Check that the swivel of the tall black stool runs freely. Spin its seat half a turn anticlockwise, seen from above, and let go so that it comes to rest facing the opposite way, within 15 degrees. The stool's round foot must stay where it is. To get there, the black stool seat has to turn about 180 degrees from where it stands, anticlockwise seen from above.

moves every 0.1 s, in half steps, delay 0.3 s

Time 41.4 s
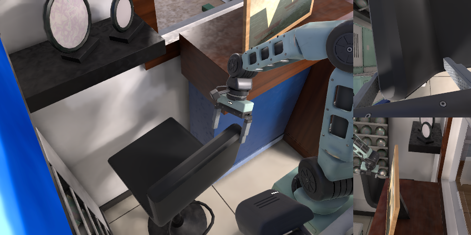C551 R531682382481585451434526570110e585577360

R497500506
hold
hold
R506484499
R514466500
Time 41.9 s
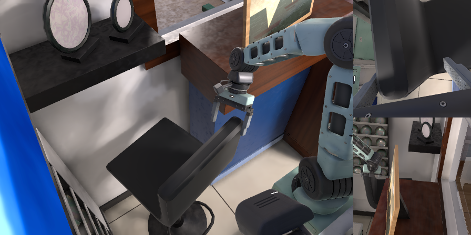C551 R532682388479585453426518565110e585578364

R519438504
R517420510
R514410514
R508410517
R506422515
R505440511
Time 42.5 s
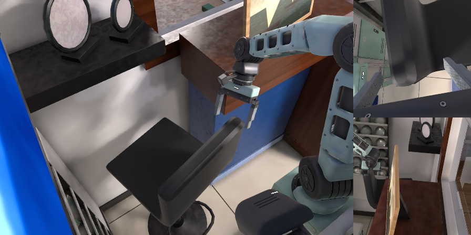C551 R535671390478586453427517566110e587576356

R505464505
R502486500
hold
hold
hold
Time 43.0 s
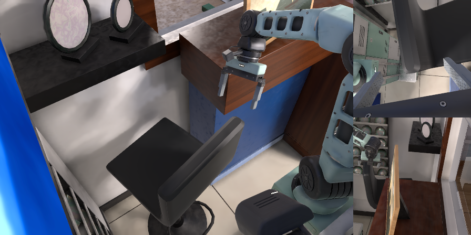C551 R537654394478586453427517566110e589575350

hold
R498500496
hold
hold
hold
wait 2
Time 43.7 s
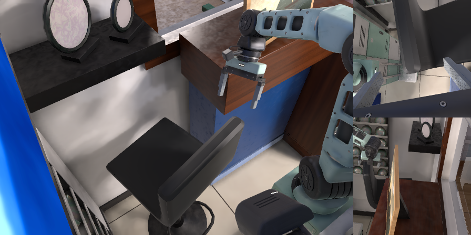C551 R537654393478586453427517566110e589575351

hold
hold
hold
hold
hold
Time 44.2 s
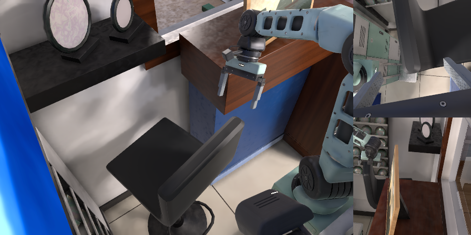C551 R537654393478586453427517566110e589575351

hold
hold
hold
hold
hold
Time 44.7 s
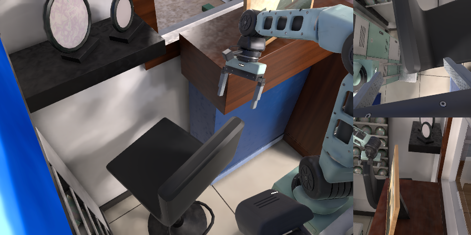C551 R537654393478586453427517566110e589575351

done
